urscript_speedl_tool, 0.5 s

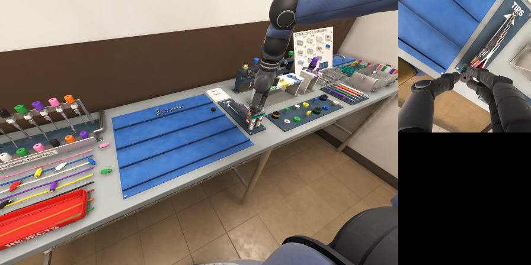R 245 415 571, -1 100 0, 52 0 86, 13, tips 0 -21 176, 15 14 177, -15 16 178. Base. Head -14 44. Camera 537, 0 70 71, 100 0 0

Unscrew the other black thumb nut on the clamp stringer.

speedl(in_tool([0.000, 0.001, -0.006, 0.01, 0.00, 0.15]), a=5)
rq_move(225)
set_thumb([0.000, -0.022, 0.007])
set_index([0.000, 0.014, 0.004])
set_middle([0.000, 0.016, 0.004])
set_base([0.000, 0.000, 0.000])
set_head([0.00, 0.00])
